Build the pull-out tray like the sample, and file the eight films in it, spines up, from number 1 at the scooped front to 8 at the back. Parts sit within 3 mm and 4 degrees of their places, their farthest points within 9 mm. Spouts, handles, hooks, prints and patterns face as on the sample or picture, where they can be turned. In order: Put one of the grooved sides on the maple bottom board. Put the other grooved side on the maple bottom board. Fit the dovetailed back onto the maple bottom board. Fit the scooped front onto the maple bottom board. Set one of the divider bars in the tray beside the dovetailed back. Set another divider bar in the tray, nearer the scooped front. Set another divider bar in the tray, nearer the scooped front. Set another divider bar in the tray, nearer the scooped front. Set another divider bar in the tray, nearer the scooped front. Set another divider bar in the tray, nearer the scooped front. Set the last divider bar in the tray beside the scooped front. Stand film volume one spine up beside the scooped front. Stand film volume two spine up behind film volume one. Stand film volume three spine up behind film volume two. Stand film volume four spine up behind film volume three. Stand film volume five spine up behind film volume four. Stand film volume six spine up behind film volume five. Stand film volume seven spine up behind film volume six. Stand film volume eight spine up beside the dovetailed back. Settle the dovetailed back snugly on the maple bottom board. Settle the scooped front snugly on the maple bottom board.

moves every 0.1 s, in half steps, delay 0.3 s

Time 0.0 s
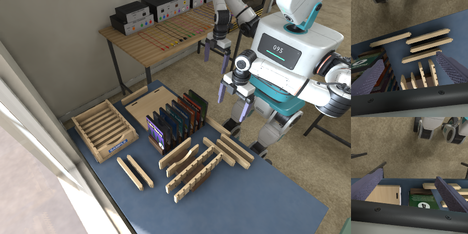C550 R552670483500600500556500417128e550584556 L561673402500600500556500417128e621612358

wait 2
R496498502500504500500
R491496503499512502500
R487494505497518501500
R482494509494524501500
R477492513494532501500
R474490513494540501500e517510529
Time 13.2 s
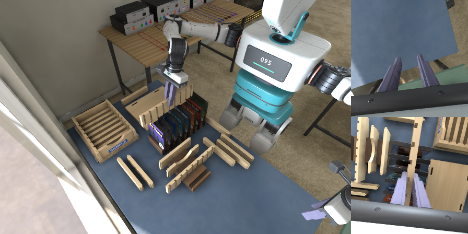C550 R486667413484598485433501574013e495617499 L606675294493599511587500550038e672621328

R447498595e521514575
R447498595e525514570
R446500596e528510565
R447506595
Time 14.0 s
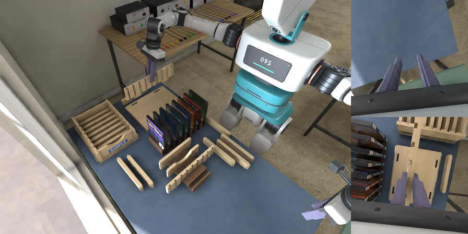C550 R462668456485598485433501574013e505624532 L606675294494599511587500550038e672621328

R461574570
R462576566
R465580561
R469584556
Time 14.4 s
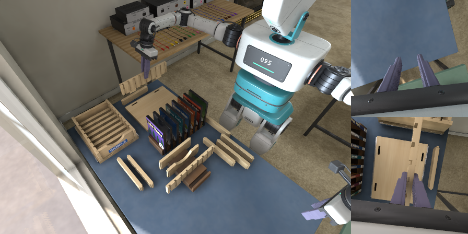C550 R453681474484598486433500575013e511628541 L606675294493599511587500550038e672621328

R478582543
R486572527
R494552513
R499532502
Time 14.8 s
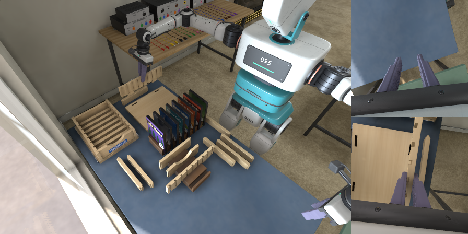C550 R445699487484598486433500575013e514630544 L606675294493599511587500550038e672621328

R500514500
hold
hold
hold
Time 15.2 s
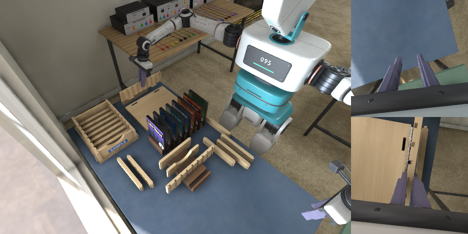C550 R444710489484598486433500575013e513630543 L606675294494599511587500550038e672621328

R499498497
R502498497
R507500490
R513504485
R518508478
R521512476
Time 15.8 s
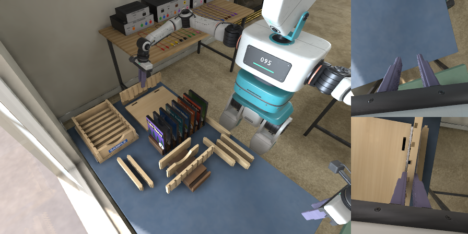C550 R444710489484598486434500575013e513630543 L606675294494599511587500550038e672621328

R516516484
R508520491
R503522495
R500520500
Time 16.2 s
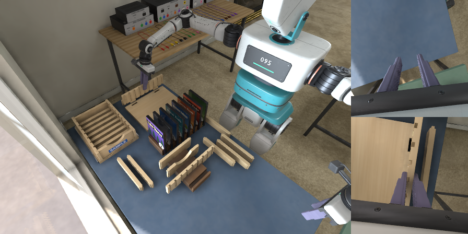C550 R448713484484598486434499575013e513631543 L606675294494599511587500550038e672621328

R499518502
R500522500500500500500
hold
R500518500
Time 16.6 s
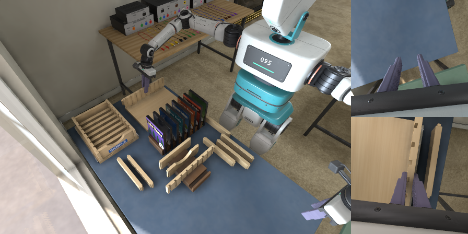C550 R449716483484598486434500575013e512631542 L606675294493599511587500550038e672621328

hold
hold
R498520499
R498526499
R498532499
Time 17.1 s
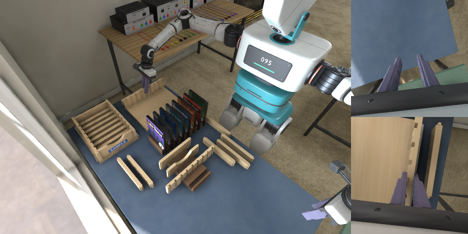C550 R449717484484598487434499575013e512631542 L606675294493599511587500550038e672621328

R499532497498500499500
R499526497
hold
hold
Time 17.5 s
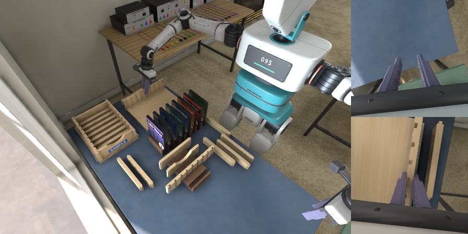C550 R448720484484598487434500575013e511632541 L607675294493599511587500550038e672621328

R499512497
R499504497500500500510
R499502497500500500508
hold
hold
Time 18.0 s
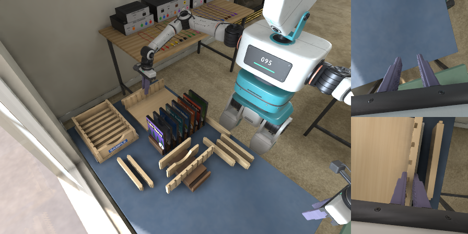C550 R448720484484598486434500575013e512632542 L606675294493599511587500550038e672621328

hold
hold
hold
hold
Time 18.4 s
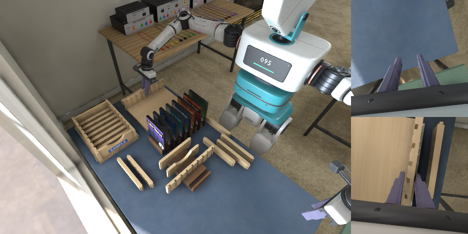C550 R448720483484598486434500575021e511632541 L606675294494599511587500550038e672621328

R500488500
R500474500
R500450500
R502428497500500500515
R507412486
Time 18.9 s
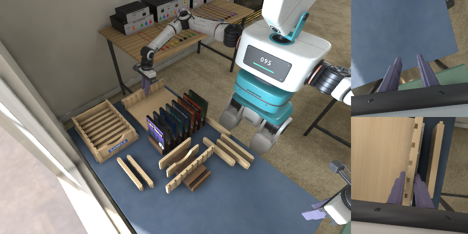C550 R448718483484598486434500575021e512631542 L606675294494599511587500550038e672621328

R513406470
R522410454501500498500
R530416443
R535426432e475482469 Le499500502
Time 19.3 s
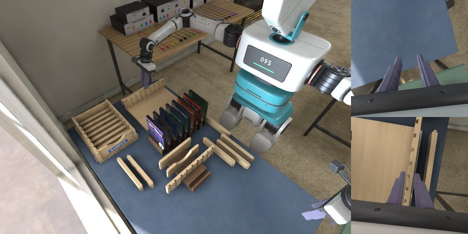C550 R450701481484598486434500575036e513630543 L606675294494599511587500550038e672621328

R539438425501498498500
R542452417502498497500
R547472411
R549488405502500497500
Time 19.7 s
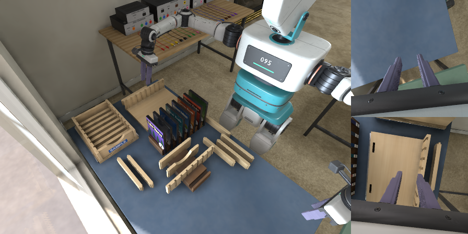C550 R456683467484598487434499575036e508626537 L606675294494599511587500550038e672621328

R550498406503500495500
R550500406502500494500
R550500406502500494500
R550500406503500495500e476482411
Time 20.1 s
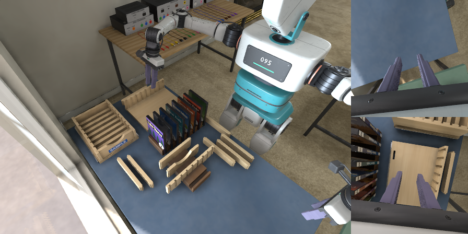C550 R467678447487598489433499575036e500623522 L606675294494599511587500550038e672621328

R550500403503500495500
R550500403503498495500
R550502406505498493500
R550500406503500495500
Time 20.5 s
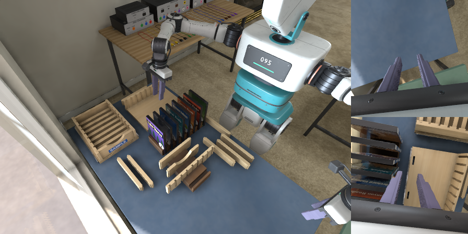C550 R478678426491599492434500575036e494620503 L606675294494599511587500550038e672621328

R550500406503500495500
R550500406503500495500
R550500406502500497500
R550502406502500497500
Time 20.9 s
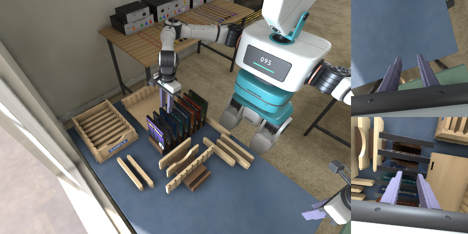C550 R489678405495600496433500574036e495619480 L606675294494599511587500550038e672621328

R550504406502498497500
R546518408
R544536411498500499500
R541554419
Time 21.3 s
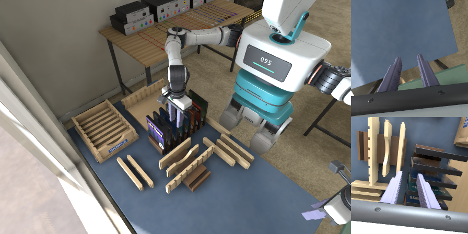C550 R500678384499600499433500574036e502618456 L606675294494599511587500550038e672621328

R537564426500500500500
R530564436
R525556447
R515542464
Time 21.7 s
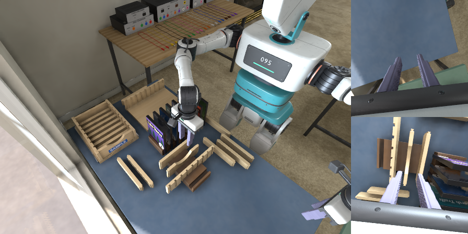C550 R510687365500600500433500574036e515624438 L606675294494599511587500550038e672621328

R508526481
R503512492
R499504497
hold
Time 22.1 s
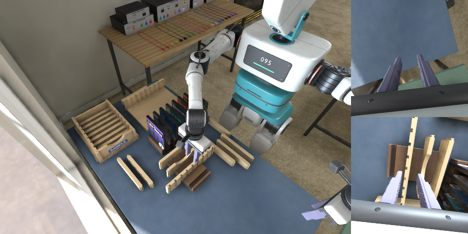C550 R515698355500600500433500574036e524629429 L606675294494599511587500550038e672621328

hold
R500508500
R500518500
R500534500501500498500
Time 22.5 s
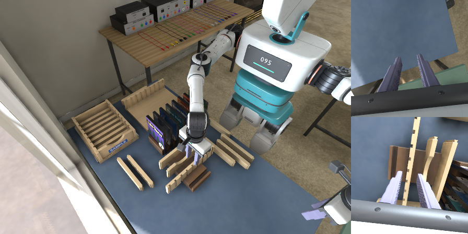C550 R516699354500600500433500574036e524629429 L606675294494599511587500550038e672621328

R500546500
R501552498
R500548500
R500536500
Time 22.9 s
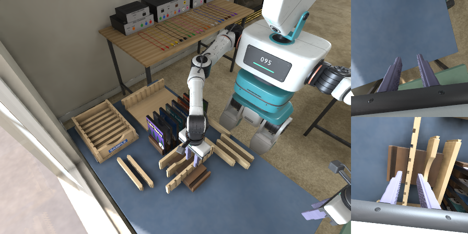C550 R516706354501600500433500574036e525633428 L606675294494599511587500550038e672621328

R500522500
R500510500
hold
hold
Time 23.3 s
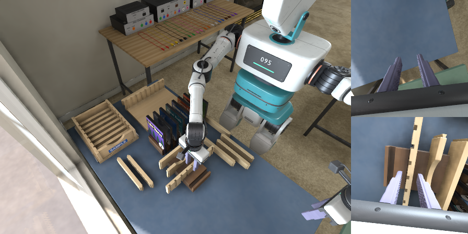C550 R516714354501600500433500574036e527637428 L606675294494599511587500550038e672621328

R498500499500500500464
hold
hold
hold
hold
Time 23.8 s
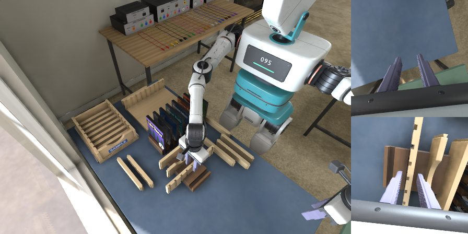C550 R515715354500600500433500574036e527638428 L606675294494599511587500550038e672621328

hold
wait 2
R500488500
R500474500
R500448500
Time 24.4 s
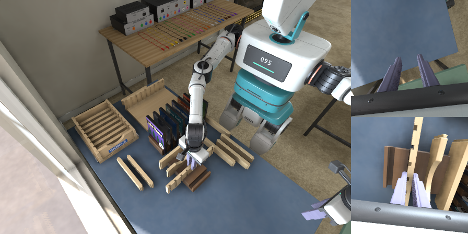C550 R516715354501600500433500574013e527638428 L606675294494599511587500550038e672621328

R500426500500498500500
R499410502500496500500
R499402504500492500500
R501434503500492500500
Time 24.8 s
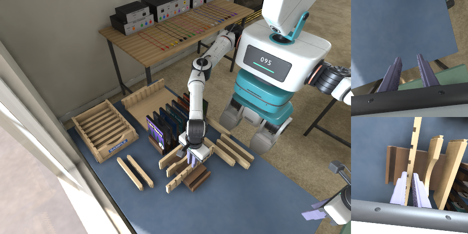C550 R516704354500600500432500574000e525632429 L606675294494599511587500550038e672621328

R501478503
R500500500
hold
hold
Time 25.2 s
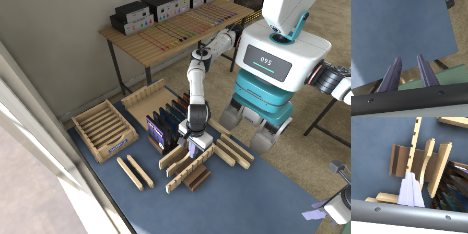C550 R516690355500600500429500571000e524625430 L606675294493599511587500550038e672621328

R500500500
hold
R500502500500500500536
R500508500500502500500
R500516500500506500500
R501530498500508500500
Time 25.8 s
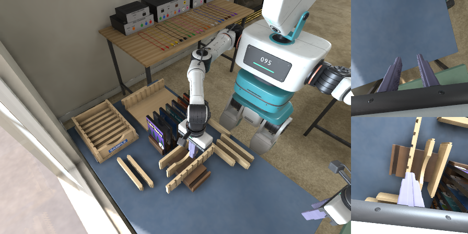C550 R515690355500600500429500571000e524625429 L606675294494599511587500550038e672621328

R503540499500506500500
R503534499
R500522500
hold
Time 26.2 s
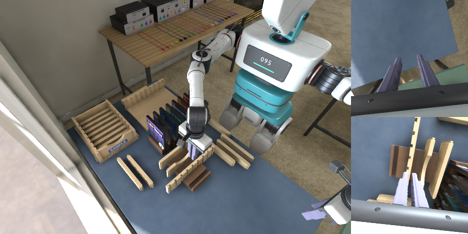C550 R516695354500600500432500574030e524628429 L606675294494599511587500550038e672621328

hold
hold
R498508499
R498518499
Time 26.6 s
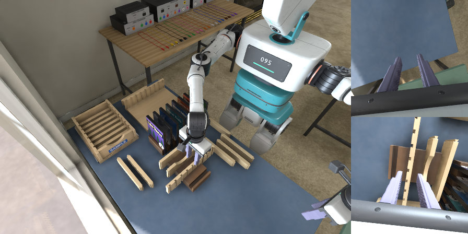C550 R516699355500600500433500574036e524629429 L606675294494599511587500550038e672621328

R500534500
R500546500500502500500
R500552500
R500548500
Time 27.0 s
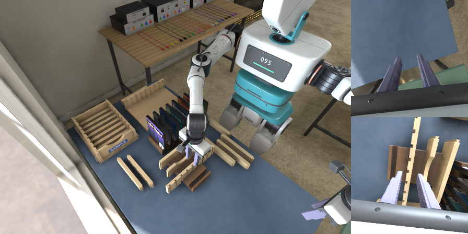C550 R516703354500600500433500574036e525632429 L606675294494599511587500550038e672621328

R500536500
R498522499
hold
R500502500
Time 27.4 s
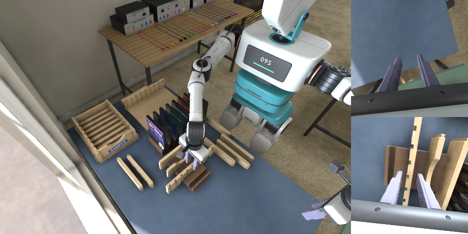C550 R516713355500600500433500575036e526637428 L606675294494599511587500550038e672621328

R500500500500500500464
hold
hold
hold
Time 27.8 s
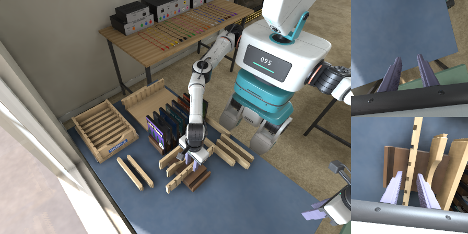C550 R516715354500600500433500575036e526638428 L606675294494599511587500550038e672621328

hold
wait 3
R500488500
R500474500
R500448500
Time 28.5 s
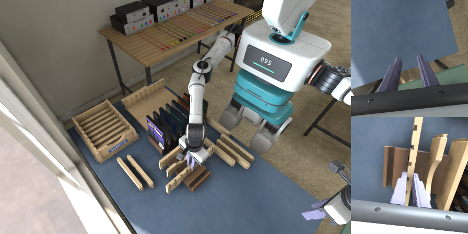C550 R516715354500600500433500574013e527638428 L606675294494599511587500550038e672621328

R500426500
R499408502500496500500
R501398503500490500500
R499392504500482500500
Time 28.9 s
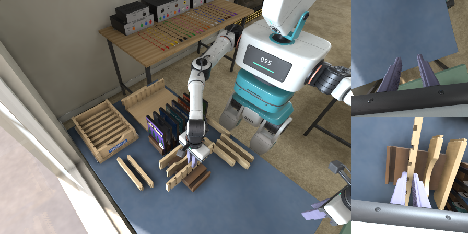C550 R515704354500600500433500575013e525632429 L606675294494599511587500550038e672621328

R499394509502474501500
R496396512502468501500
R494402515500466500500
R492422522500464500500
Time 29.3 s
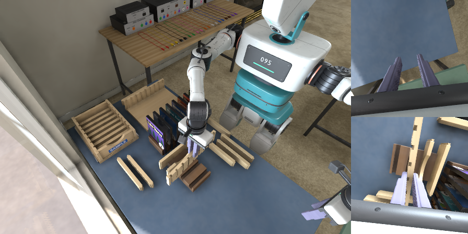C550 R515681355500600500424500565013e524620430 L606675294494599511587500550038e672621328

R491444528500464500500
R490468532500464500500
R489486536500464500500
R487496540501464498500
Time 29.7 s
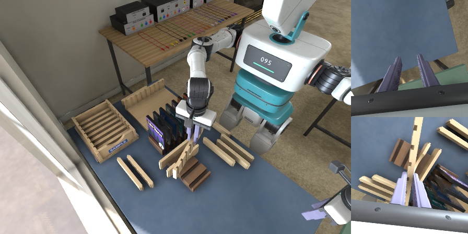C550 R514663360500600500409500541013e522611433 L606675294494599511587500550038e672621328

R486500541501464498500
R486500541500464500500
R486498541500464500500
R488500543501464498500
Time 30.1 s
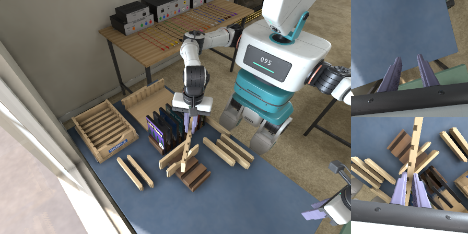C550 R511662369500600500401500514013e514611442 L606675294493599511587500550038e672621328

R488500543503464499500
R486500541502464501500
R486498541500464500500
R486498541501464498500
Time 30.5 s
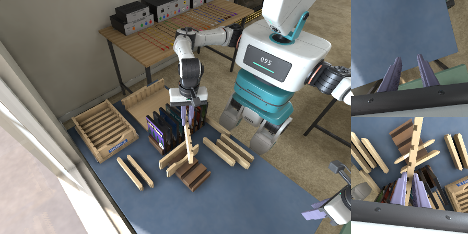C550 R508662378500600500401500485013e507611451 L606675294493599511587500550038e672621328

R486500541501464498500
R486500541500464500500
R486498541500464500500e485486546
R486498541502466501500e488484545
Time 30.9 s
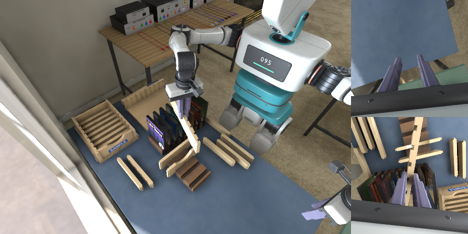C550 R505662387500600500409500458013e502613460 L606675294493599511587500550038e672621328

R488498543502466501500e488494538
R488500543501464498500
R485498543501464498500
R485498543500464500500
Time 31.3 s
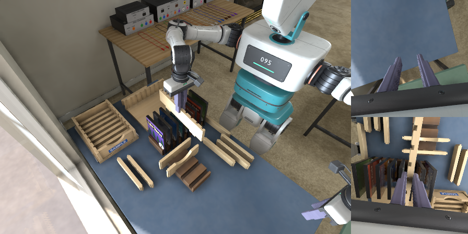C550 R502662397499600500424499435013e498611470 L606675294493599511587500550038e672621328

R486498541500464500500
R487500540500464500500
R487500540502464501500
R488498543502464501500
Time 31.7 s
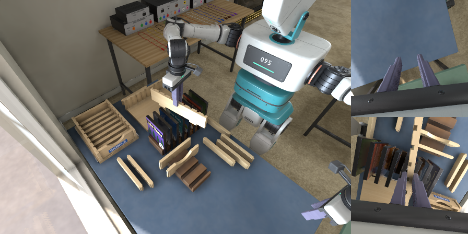C550 R499662406500600499446499416013e496613479 L606675294493599511587500550038e672621328

R488498543500464500500
R486498541501464498500
R486500541501464498500
R486500541500464500500
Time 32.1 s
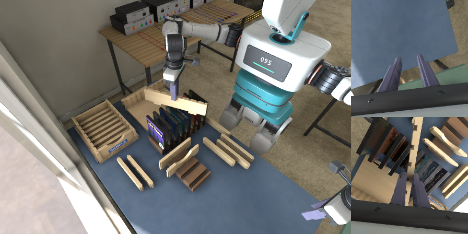C550 R496662415499600499472499404013e495615488 L606675294493599511587500550038e672621328

R486498541502464501500
R486498541502464501500
R486500541500464500500
R487500540500464500500
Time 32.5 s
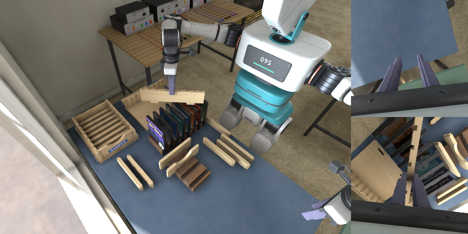C550 R493662425500600499500499400013e494617497 L606675294493599511587500550038e672621328

R489498536501464498500
R491498530501464498500
R491500528502464501500
R491504523502464501500
